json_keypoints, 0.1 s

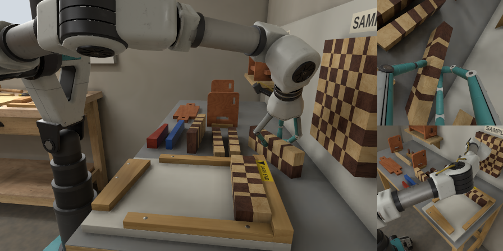R 745 61 65, 3 61 -80, 89 35 30, 21, tips 0 -40 200, 5 2 200, -5 2 201. Camera 682 -630 324, -28 91 -31, 95 30 -1
{"arm": {"points": [740.9, -11.7, 160.9, 726.3, 53.8, 59.4, 762.8, 68.0, 71.6], "thumb": [0.0, -40.5, 199.5], "index": [4.6, 2.0, 200.5], "middle": [-5.0, 1.9, 200.6]}}

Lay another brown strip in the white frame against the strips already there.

{"arm": {"points": [741.0, -11.8, 161.0, 718.3, 50.6, 56.8, 771.1, 71.1, 74.4], "thumb": [0.0, -12.5, 192.5], "index": [-30.4, -18.0, 179.5], "middle": [30.1, -18.1, 179.6]}}
